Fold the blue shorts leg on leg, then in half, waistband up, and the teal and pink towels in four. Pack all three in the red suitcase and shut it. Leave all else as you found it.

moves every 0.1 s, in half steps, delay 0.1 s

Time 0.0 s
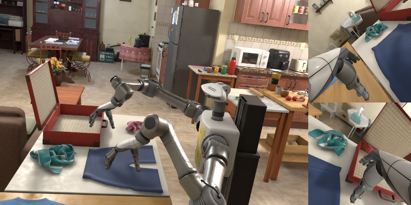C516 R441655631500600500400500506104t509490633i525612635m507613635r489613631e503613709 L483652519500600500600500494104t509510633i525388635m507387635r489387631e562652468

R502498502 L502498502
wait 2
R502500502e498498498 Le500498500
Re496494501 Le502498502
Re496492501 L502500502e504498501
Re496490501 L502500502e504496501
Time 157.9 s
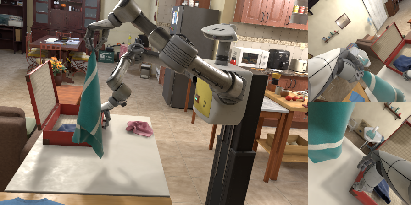C516 R439653620495600498404495472048t513518634i525583635m507583635r489583631e477560703 L437541570483598504596517477000t518453632i525437635m507437634r489442631e522528496

R502496500 L504482499t500490496e496488503
R502496500 L502488500t500490496e496494503
L502492500t500490496
Lt500490496
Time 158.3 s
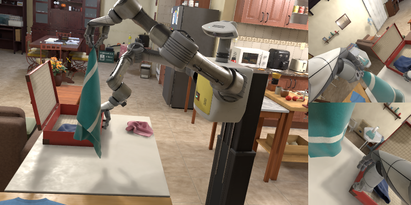C516 R439653620495600498404495472048t513518634i525583635m507583635r489583631e477558703 L437538570483598504596517477000t518453632i525437635m507437634r489442631e522524496

Lt500490496
Lt500490496
L504498499t500490496
Lt500490496
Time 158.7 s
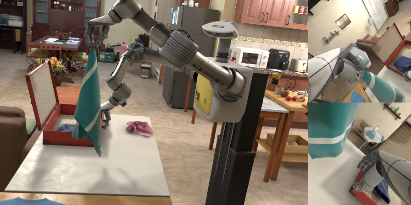C516 R439653620495600498404495472048t513518634i525583635m507583635r489583631e477558703 L437538570483598504596517477000t518453632i525437635m507437634r489442631e522524496

Lt500490496
Lt500490496
Lt500490496
Lt500490496
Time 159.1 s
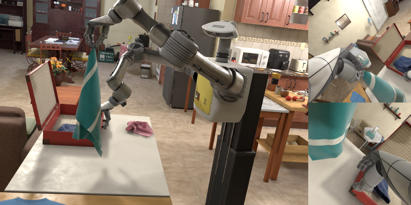C516 R439653620495600498404495472048t513518634i525583635m507583635r489583631e477558703 L437538570483598504596517477000t518453632i525437635m507437634r489442631e522524496

Lt500490496
Lt500490496
Lt500490496
R504498501 L506496499500504500500t500490496
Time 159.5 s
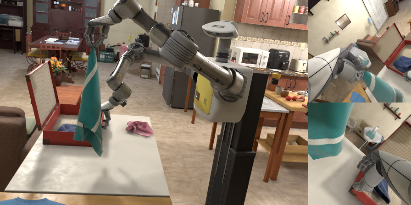C516 R439653620495600498404495472048t513518634i525583635m507583635r489583631e477558703 L437538570483598504596517477000t518453632i525437635m507437634r489442631e522524496

R507496503496500499500 L508496498500510500500t500490496
R509494502491500498500 L509498496500518498500t500490496
R511490504489500498500 L511496494498524498500t500490496
R513490505487500497500 L511496492498526498500t500490496
